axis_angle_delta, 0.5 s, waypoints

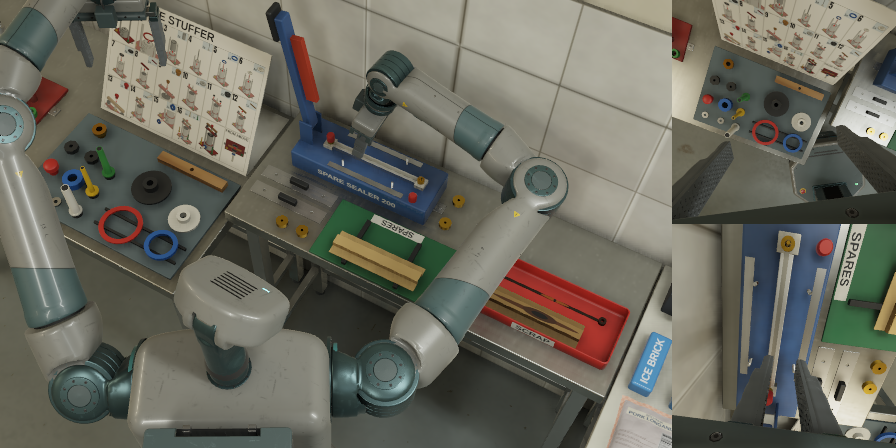R 654 -218 946, 11 19 -98, -87 50 0, 27. L 681 231 1192, 0 0 -100, 0 -100 0, 128. Base. Camera -488 -181 2447, 53 1 -85, 0 -100 -2

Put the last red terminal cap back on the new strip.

right position: -9.0 -10.4 -1.9; rotation: -0.86 0.50 0.00 12.5
left position: 0.0 -0.1 0.0; rotation: 0.22 -0.95 0.21 0.1
base: 0.0 0.0 0.0
